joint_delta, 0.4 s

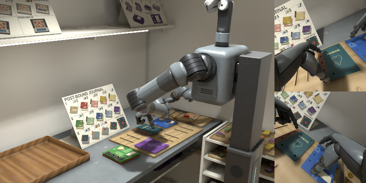R joints 21 77 -65 109 19 -20 75, 507 -273 78, -1 22 -98, 99 12 2, 61, tips 16 -7 123, 28 99 125, 6 43 75, -13 41 67. L joints 51 25 -90 91 11 -59 111, 517 -95 66, -1 -26 -97, -100 -4 2, 62, tips 17 6 124, 28 -99 125, 6 -44 75, -13 -40 66. Torso joints 777. Base. Camera -516 1480 806, 55 -79 -27, -82 -58 3

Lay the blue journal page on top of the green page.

R439550551432527568563499t500500500i500500500m500500500r500499499 L534336502342535487501501t500500500i500500500m500500500r500500500 B500500500
